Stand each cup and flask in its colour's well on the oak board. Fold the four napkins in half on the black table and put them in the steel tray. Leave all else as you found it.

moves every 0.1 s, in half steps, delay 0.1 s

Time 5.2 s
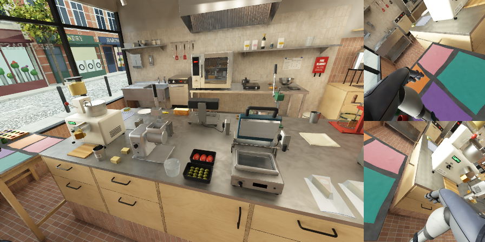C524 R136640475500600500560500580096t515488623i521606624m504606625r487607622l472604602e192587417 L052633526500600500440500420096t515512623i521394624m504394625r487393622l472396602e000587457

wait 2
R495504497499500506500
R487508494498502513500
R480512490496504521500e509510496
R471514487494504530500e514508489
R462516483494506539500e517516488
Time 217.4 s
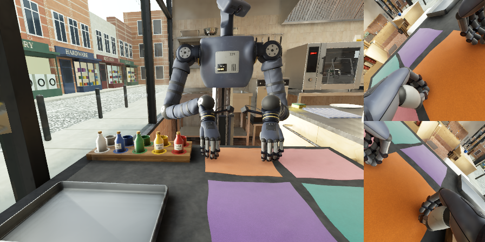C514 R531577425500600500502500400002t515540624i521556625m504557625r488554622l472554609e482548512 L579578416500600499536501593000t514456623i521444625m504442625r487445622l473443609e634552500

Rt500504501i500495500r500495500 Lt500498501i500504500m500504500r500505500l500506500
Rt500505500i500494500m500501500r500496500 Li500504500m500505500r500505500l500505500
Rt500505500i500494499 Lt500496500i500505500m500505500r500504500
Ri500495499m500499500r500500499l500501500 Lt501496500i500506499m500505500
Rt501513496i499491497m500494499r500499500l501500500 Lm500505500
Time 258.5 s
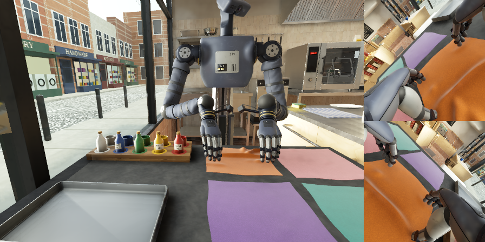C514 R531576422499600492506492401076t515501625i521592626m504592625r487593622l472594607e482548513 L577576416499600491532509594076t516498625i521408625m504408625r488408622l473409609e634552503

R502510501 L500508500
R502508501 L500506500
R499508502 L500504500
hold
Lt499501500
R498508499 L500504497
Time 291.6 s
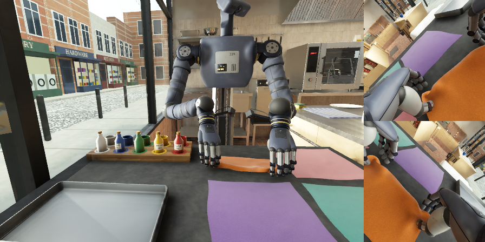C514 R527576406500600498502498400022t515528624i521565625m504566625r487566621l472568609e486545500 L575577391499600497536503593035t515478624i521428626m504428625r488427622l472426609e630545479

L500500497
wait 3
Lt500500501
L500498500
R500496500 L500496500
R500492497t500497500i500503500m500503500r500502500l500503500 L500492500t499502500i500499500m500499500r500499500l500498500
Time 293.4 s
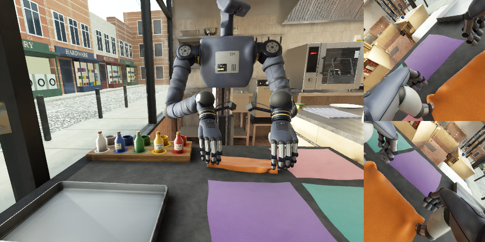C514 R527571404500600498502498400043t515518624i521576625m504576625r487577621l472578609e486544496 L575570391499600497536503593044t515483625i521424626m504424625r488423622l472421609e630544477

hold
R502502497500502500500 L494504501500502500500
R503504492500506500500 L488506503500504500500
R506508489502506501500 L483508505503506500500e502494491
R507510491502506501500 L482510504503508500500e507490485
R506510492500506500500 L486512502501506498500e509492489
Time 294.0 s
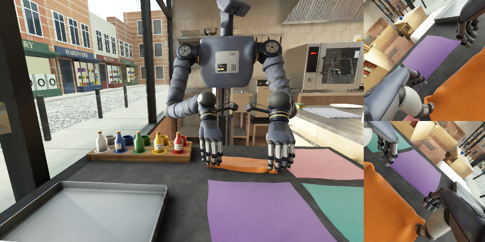C514 R528572402500600499499499400044t515518624i521576625m504576625r487577621l472578609e489543495 L572572392499600499539502592044t515483625i521424626m504424625r488423622l472421609e630543475

R504512495500504500500 L492512501e507494491
R501514498 L496512502
R500514500 L499514502
R500512500 L500514500
R500510500 L500510500
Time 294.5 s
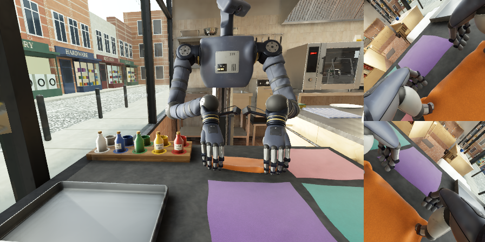C514 R529575401500600499496499400044t515518624i521576625m504576625r487577621l472578609e490544495 L571576392500600499541501591044t515483625i521424626m504424625r488423622l472421609e631543475

R502508501 L500508500
R502506501 L500506500
R500504500
hold
hold
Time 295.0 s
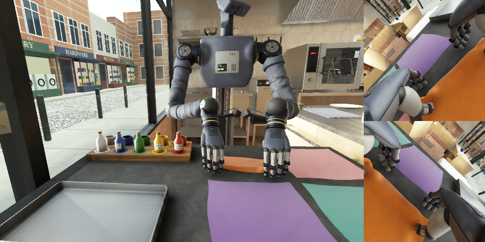C514 R529577401500600499496499400044t515518624i521576625m504576625r487577621l472578609e490544495 L571577392500600499541501591044t515483625i521424626m504424625r488423622l472421609e631543475

hold
hold
R500500503t501503500i500499500m500499500r500494500l500494500e494498498 L500502503t500496500i500503500m500501500r500507500l500507500
R500502503t501507500i500496500m500498500 L502504504t501491499i500505499m500502499
R500502503t500501500i500499500m500499500 L502502504t500498500i500502500m500501500l500505500
R500502503t500504500i500498500m500498500r500497500l500498500 L502500504t501495499i500503500m500502500r500503500l500503500
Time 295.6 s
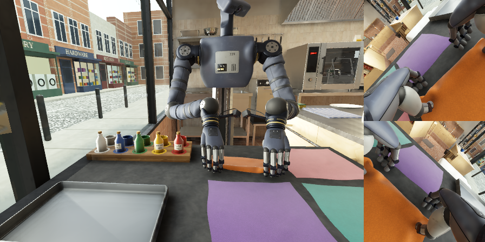C514 R529577402500600499496499400038t515521624i521574625m504575625r487571621l472573609e490544495 L571577392500600499541501591036t515478624i521428625m504425625r488430622l472428610e631543476

R500502503t500502500i500497500m500497500r500499500 L502500504t500498500i500503500m500503500r499500500l500500499
R499500504t500503500i500495500m500495500r500497500l500497500 Lt500496500i500505500m500505500r500502500l500502500
Rt500503500i500495500m500495500 L503500502i500504500m500505500
R499502502t500503500i500495500m500495500r500496500l500496500 L502500504t500496500i500505500m500505500r500504500l500504500
R500502503t500503500i500495500m500495500 L502500504m500505500
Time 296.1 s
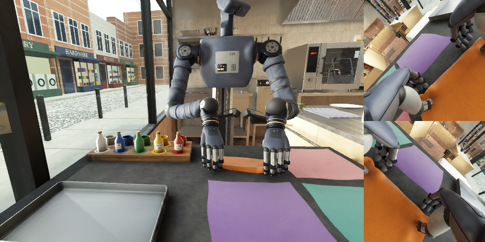C514 R529577402500600499496499400029t515525624i521568625m504569625r487567621l472569609e489544496 L571577393500600499541501591026t515473624i521433625m504432625r487433622l472431609e632543477

R499502504t500504500i500495500m500495500r500496500l500496500 L502500504m500501500r500505500l500505500
R499502504i500496500m500496500 L502500504t500493499i500504499m500501500r500505500l500505500
Rt500504500i500496500m500495500r500496500l501496500 L502500504t500496500i500504500m500505500
R500502503t500504500i500497500 L502502504m500505500
R500502503t500504500i500495500m500495500r500496500l500495500 L502502504t500498500i500504500m500505500r500505500l501505500
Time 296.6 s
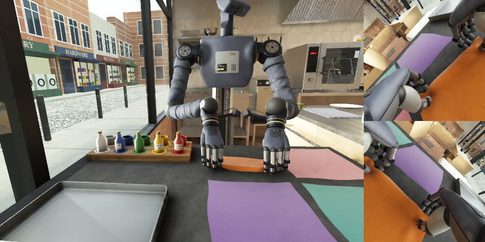C514 R529577404500600499496499400017t515529624i521561625m504561625r487562621l473564609e489545497 L572577395500600499541501591014t515467624i521439625m504437625r487439622l472437609e633544478

R499502504t500505500i500495500m500495500r500496500l500495500 L502500504t500497500i500505500m500505500r500505500
R501502506t500505500i500495500m500495500r500495500l500495500 L502500504i500505500m500505500r500506500l500505500
Rt500505500i500494500m500494500r500495500l500495500 L500500503t499497501i500505500m500505500r500506500l500505500
Rt500505500i500494500m500494500r500495500l500495500 Li500506500m500505500r500506500l500505500
Rt500506500i500493499m500494500r500495500l500495500 Lt500496500i500506500m500505500r500506500l500505500
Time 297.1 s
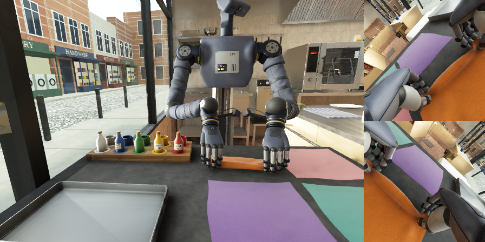C514 R529577404500600499496499400005t515534625i521555626m504553626r487555621l472556609e489545497 L572577395500600499541501591005t515464625i521444626m504445625r487448622l472445609e633544478

Rt500507499i500492498m500494499r500495500l500495500 L500502500t500493500i500507499m500505500r500505500l500505500
Rt500508499m500495499r500495500l500495500 Li500508498m500506500l500505500
Rt500505499i499495498m500498499r500495500 Lt500491499i500505499m500506500
Rt500508498i499495498m501497499 Lt501491497i499508497m501503498
Rt501513496i498492497m501496498 Lt501486495i499511496m501504497
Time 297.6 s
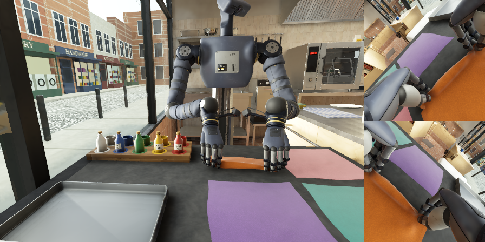C514 R529577404500600498496498400000t515537625i522553626m504549626r487547622l472549609e489545497 L572577395500600498541502591000t515463626i521447626m503449627r487453622l472451609e633544478

Rt501514496i499491497 Lt501483494i499512496m501505497
hold
hold
Ri498490497m500495498 Lt501483495
R499502502
R500498503 L500500503
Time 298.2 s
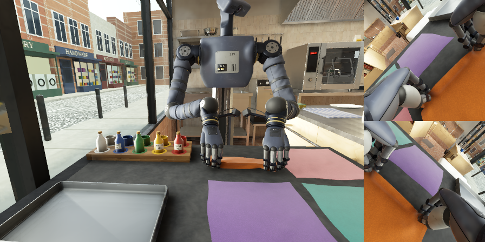C514 R529577404500600498496498400000t516538625i521552626m504550626r487547622l472549609e489545497 L572577395500600498541502591000t515463626i522449626m504450626r487453622l472452609e633544478

R500494503m501494497 L502494504
R500488503 L502488504
R500482503t501514495 L502484504
R499478504 L503480502
R499476504 L503478502
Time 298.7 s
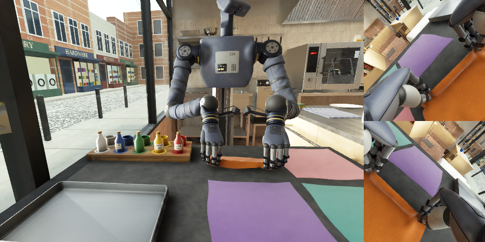C514 R529574405500600499496499400000t515537625i521551626m504549626r487547622l472549609e488545497 L572574396500600499541501591000t515462626i522449626m504450626r487453622l472452609e634544478

R499476504 L502476504
R501478506503500500500 L502476504503502500500
R501480506 L502478504
R500480503 L502480504
R500482503 L502484504
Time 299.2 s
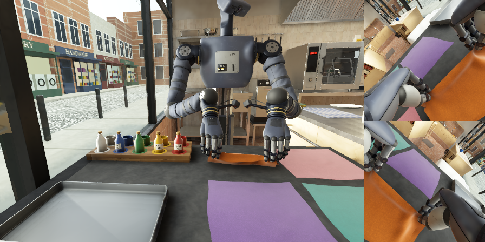C514 R529568407500600500496500400000t515537625i521551626m504549626r487547622l472549609e488544496 L573568397500600500541500591000t515462626i522449626m504450626r487453622l472452609e634543476

R500484503 L502486501
R500488503 L502488501
R499492502 L502492501
L500496500
L500498500
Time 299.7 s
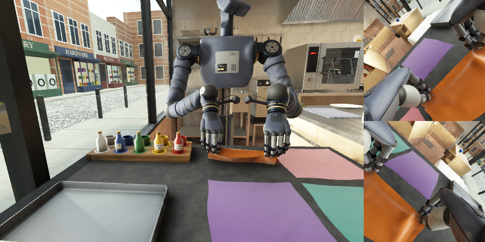C514 R530565407500600500496500400000t515537625i521551626m504549626r487547622l472549609e488544495 L573565398500600500541500591000t515462626i522449626m504450626r487453622l472452609e635542476

hold
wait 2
R500494503 L502494501
R499486504 L502488504
R499478504 L501480506500498500500
R499474507 L502474507
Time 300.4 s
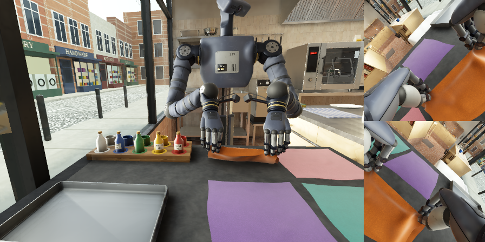C514 R529563408500600500496500400000t515537625i521551626m504549626r487547622l472549609e488543495 L573563399500600500541500591000t515462626i522449626m504450626r487453622l472452609e635542475

R501470508 L501470508
R499466507500498500500 L501466508
R499462504 L501464508498498499500
R498460503500498500500 L499462507
R497462498500496500500 L499464504500498500500
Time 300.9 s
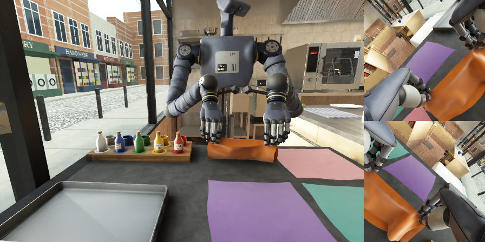C514 R529553409500600499497499400000t515537625i521551626m504549626r487547622l472549609e488542492 L573554401500600499540501592000t515462626i522449626m504450626r487453622l472452609e634541473

R495464491500494500500 L496464502500494500500
R492466484500490500500 L496468499500492500500
R492468481500488500500 L495468496500490500500
R490470477500488500500 L494468495500488500500
R489472476500488500500 L492470494500488500500
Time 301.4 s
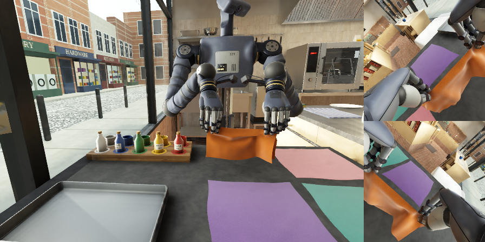C514 R528544406500600499506499400000t515537625i521551626m504549626r487547622l472549609e486537485 L572545400500600499533501594000t515462626i522449626m504450626r487453622l472452609e630539469

R490474477500488500500 L492472494500488500500
R492474478500490500500 L493474492500488500500e494482475
R493478479500492500500 L495476493500490500500e504478472
R494482482500492500500 L497482495500492500500e503482477
R494488488500494500500 L497486498500494500500e498488486
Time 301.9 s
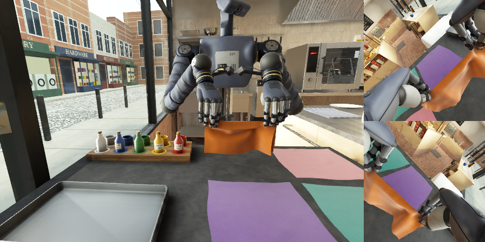C514 R526537399500600499515499401000t515537625i521551626m504549626r487547622l472549609e485532479 L570537399500600499523501597000t515462626i522449626m504450626r487453622l472452609e628535463

R495492493498496499500 L498490499
hold
R498498499500500500500 L500498500
hold
hold
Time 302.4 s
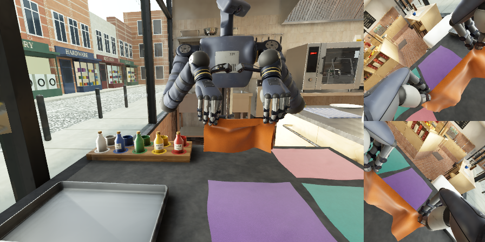C514 R525536398500600499518499402000t515537625i521551626m504549626r487547622l472549609e485532479 L570536398500600499521501598000t515462626i522449626m504450626r487453622l472452609e628534462

hold
hold
hold
hold
B501500500
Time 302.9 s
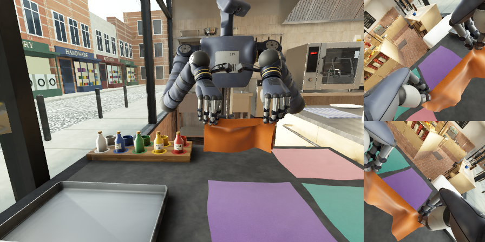C514 R525536398500600499518499402000t515537625i521551626m504549626r487547622l472549609e485532479 L570536398500600499521501598000t515462626i522449626m504450626r487453622l472452609e628534462

B507500496
R500500500 B518500488
B530499480
B541499473
R493506492 B550499469
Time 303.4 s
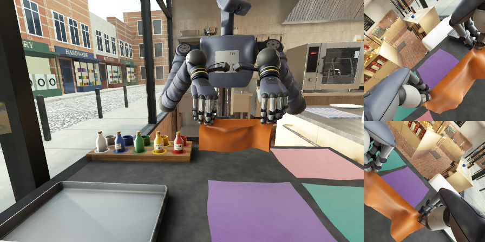C514 R517535391500600499513499401000t515537625i521551626m504549626r487547622l472549609e479532472 L561535389499600498525502597000t515462626i522449626m504450626r487453622l472452609e621534446

L497502495 B557498464
B561498460
B562498460
B560498461
B555498464
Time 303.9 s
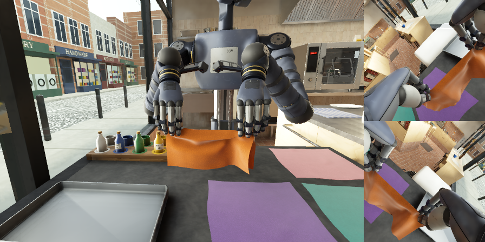C514 R489536367500600499498499400000t515537625i521551626m504549626r487547622l472549609e463532453 L532536359499600499539501592000t515462626i522449626m504450626r487453622l472452609e599534407

B547499469
B538499475
L505496507 B527499482
R503496505 L506496505500498500500 B514500491
hold
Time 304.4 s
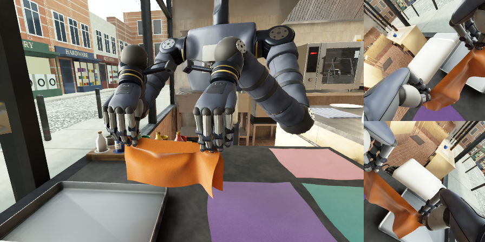C514 R468536354500600499488499401000t515537625i521551626m504549626r487547622l472549609e453532444 L510536342500600499548501588000t515462626i522449626m504450626r487453622l472452609e585534386

hold
hold
hold
hold
hold
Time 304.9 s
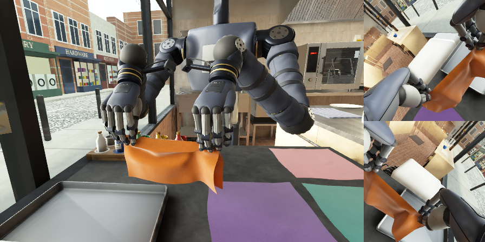C514 R468536355500600499489499401000t515537625i521551626m504549626r487547622l472549609e453532444 L511536342500600499547501588000t515462626i522449626m504450626r487453622l472452609e585534386

L502500501
hold
hold
hold
hold
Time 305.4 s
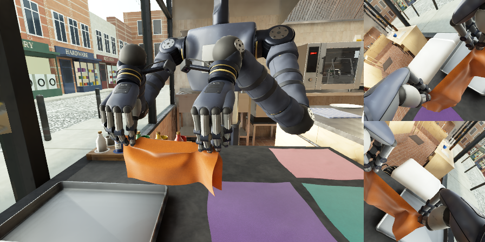C514 R468536355500600499488499401000t515537625i521551626m504549626r487547622l472549609e453532444 L511536342500600499547501588000t515462626i522449626m504450626r487453622l472452609e585534386

R500500500
hold
hold
hold
hold
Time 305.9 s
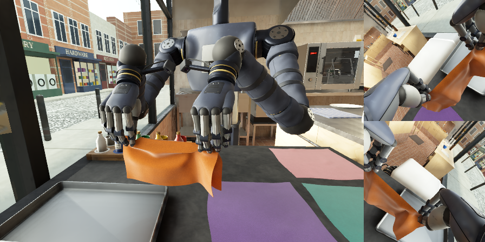C514 R468536355500600499488499401000t515537625i521551626m504549626r487547622l472549609e453532444 L511536342500600499547501588000t515462626i522449626m504450626r487453622l472452609e585534386

hold
hold
hold
hold
hold
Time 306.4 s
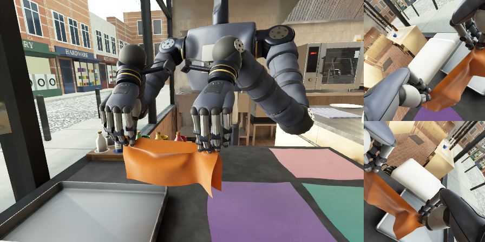C514 R468536355500600499488499401000t515537625i521551626m504549626r487547622l472549609e453532444 L511536342500600499547501588000t515462626i522449626m504450626r487453622l472452609e585534386

hold
hold
hold
hold
R495500503 L495500503
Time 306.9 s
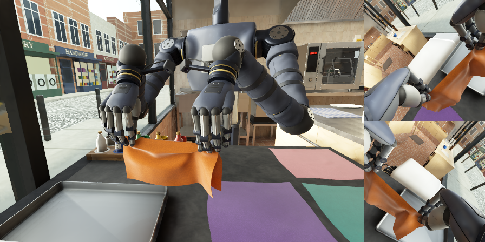C514 R468536355500600499488499401000t515537625i521551626m504549626r487547622l472549609e453532444 L511536342500600499547501588000t515462626i522449626m504450626r487453622l472452609e585534386

R488500506500498500500 L489500507500498500500e499492492
R481500508 L483500509e500488487
R475500509500498500500 L479500511500498500500e494488488
R471502510500496500500 L472502516500496500500e490488487
R466502511500496500500 L468502518500496500500e487484484
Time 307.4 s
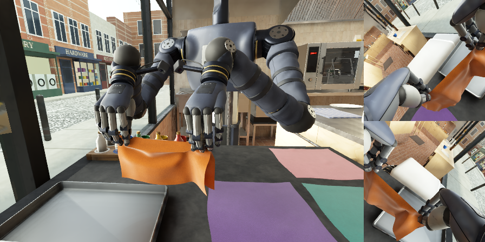C514 R463536357500600499491499400000t515537625i521551626m504549626r487547622l472549609e450532447 L506536345500600499545501589000t515462626i522449626m504450626r487453622l472452609e583531384

R460502515500496500500 L463502521500496500500e484480485
R456502516500496500500 L459502523500496500500e478478483
R452504518500494500500 L455502525500496500500e475474480
R447504519500494500500 L452502528502494501500e471468479
R445502518500494500500 L449502529502494501500e468462480
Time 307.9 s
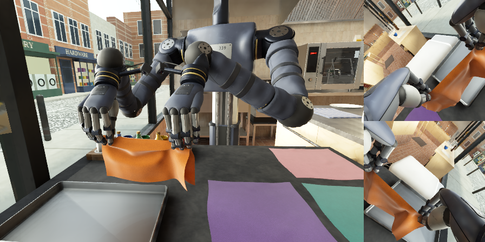C514 R450537361500600499495499400000t515537625i521551626m504549626r487547622l472549609e443531453 L494537351500600499541501591000t515462626i522449626m504450626r487453622l472452609e577524379

R447502519500494500500 L449502529500494500500e465464483
R449502519500494500500 L453502527500494500500e459476493
R454504517500494500500 L457502525500496500500
R459504513500496500500 L461504520500496500500
R464506513500496500500 L465506518500496500500
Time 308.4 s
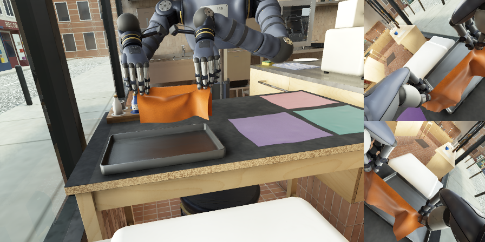C520 R464535416500600499527499404000t515537625i521551626m504549626r487547622l472549609e439526506 L508535421500600499510501600000t515462626i522449626m504450626r487453622l472452609e584516462

R467508502 L468508506500496500500
R471508501500498500500 L472508506
R473510500500498500500 L474510504
R474512499500498500500 L475512503498498501500e483490497
R474514499500496500500 L476516505e490480490
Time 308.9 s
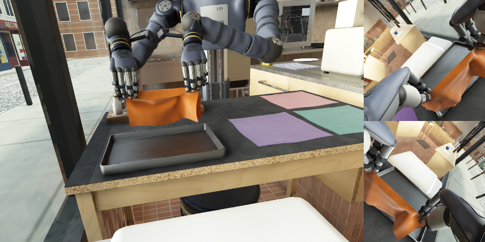C520 R456538416501600499530499405000t515537625i521551626m504549626r487547622l472549609e436526509 L500538422500600499507501600000t515462626i522449626m504450626r487453622l472452609e577515463

R477516499 L478514504500498500500e489478488
R480514500 L480512503e487482492
R482512499500498500500 L483512500500498500500e489486495
R486508498 L487510502e492488496
R492506499 L492506503e496490495
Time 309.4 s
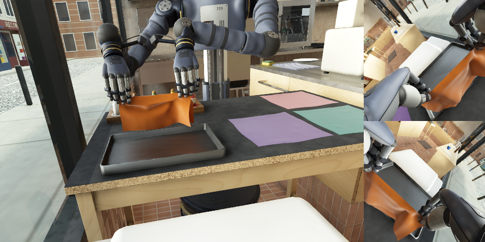C520 R450541416501600499532499405000t515537625i521551626m504549626r487547622l472549609e435525510 L494542423500600499505501600000t515462626i522449626m504450626r487453622l472452609e574510461

R496502501 L497502500501498502500e499494496
L500500500
L501500502500500500500
hold
hold
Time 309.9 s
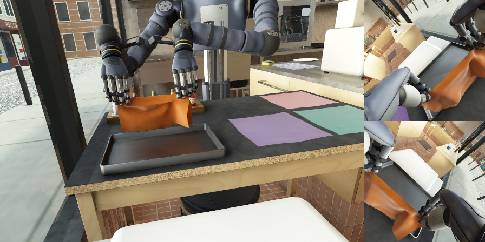C520 R450542416501600499532499405000t515537625i521551626m504549626r487547622l472549609e435525511 L494542423500600499505501600000t515462626i522449626m504450626r487453622l472452609e574509461

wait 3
R501502494 L502500493
R502504489 L503502488e504488492
R503504483 L504504482e506482488
R505506479500500503500 L505506479e507482490
R505508479 L505508479e507484490
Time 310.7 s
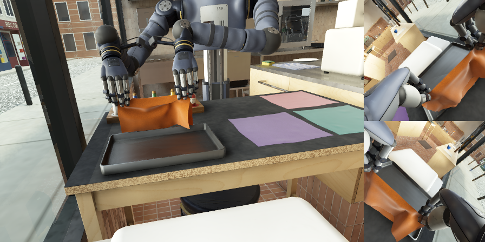C520 R450543413501600499532499405000t515537625i521551626m504549626r487547622l472549609e436525508 L494543420500600499505501600000t515462626i522449626m504450626r487453622l472452609e575506459

R503508480 L506508481500502500500e506486491
R503512483 L504512482e505490494
R503516483 L504516485e504492495
R502520486 L505520486e503498498
R502522489 L503520488
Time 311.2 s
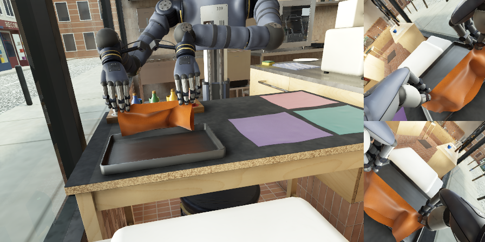C520 R451546408500600499532499405000t515537625i521551626m504549626r487547622l472549609e439524505 L495546415500600499505501600000t515462626i522449626m504450626r487453622l472452609e576504457

R502522489 L503522488
R501522487 L502522486
R501522484 L504522485
R504522482 L503524483
R503522480 L504524482
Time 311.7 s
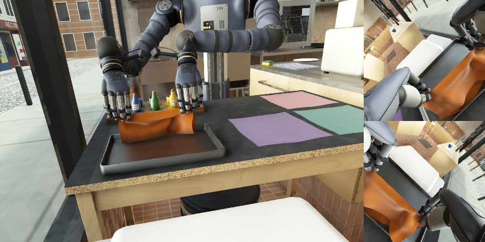C520 R452553404500600499532500405000t515537625i521551626m504549626r487547622l472549609e441525503 L496552411500600499505501600000t515462626i522449626m504450626r487453622l472452609e576505458

R502520479 L503522480e498492497
R505520479 L505520479e499482491
R505520479 L505520479e499480491
R503520480 L505520479e497482492
R502520479 L503520478e493490498
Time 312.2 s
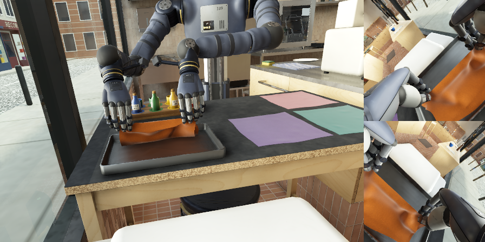C520 R453559398500600499532500405000t515537625i521551626m504549626r487547622l472549609e445523498 L497558405500600499505501600000t515462626i522449626m504450626r487453622l472452609e575502457

R502520479 L503520478
R503520478 L505520479
R503520478 L505522479
R503522480 L503522478
R503520480 L505520479
